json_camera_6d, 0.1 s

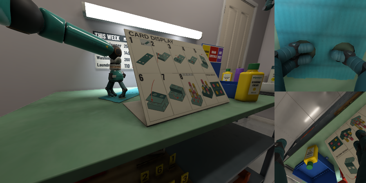R 404 -218 201, -1 98 20, -96 -6 29, 126, tips 0 -75 146, 12 74 147, -12 74 147. L -115 31 514, 0 98 21, 86 11 -51, 28, tips 0 25 130, 12 -19 131, -12 -22 131. Base. Head 17 11. Camera 136, 0 -98 -20
{"right": {"position": [0.404, -0.218, 0.201], "rotation": [-0.292, 0.189, -0.938, -0.956, -0.063, 0.285], "gripper": 0.126, "thumb": [0.000, -0.075, 0.146], "index": [0.012, 0.074, 0.147], "middle": [-0.012, 0.074, 0.147]}, "left": {"position": [-0.115, 0.031, 0.514], "rotation": [0.518, -0.175, 0.838, 0.856, 0.107, -0.506], "gripper": 0.028, "thumb": [0.000, 0.025, 0.130], "index": [0.012, -0.019, 0.131], "middle": [-0.012, -0.022, 0.131]}, "base": [0.000, 0.000, 0.000], "head": [0.300, 0.200]}

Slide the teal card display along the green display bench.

{"right": {"position": [0.404, -0.218, 0.202], "rotation": [-0.292, 0.188, -0.938, -0.956, -0.062, 0.286], "gripper": 0.126, "thumb": [0.000, -0.075, 0.146], "index": [0.012, 0.074, 0.147], "middle": [-0.012, 0.074, 0.147]}, "left": {"position": [-0.135, 0.038, 0.486], "rotation": [0.433, -0.184, 0.882, 0.901, 0.090, -0.424], "gripper": 0.014, "thumb": [0.000, 0.019, 0.128], "index": [0.012, -0.014, 0.129], "middle": [-0.012, -0.015, 0.129]}, "base": [0.000, 0.000, 0.000], "head": [0.299, 0.200]}
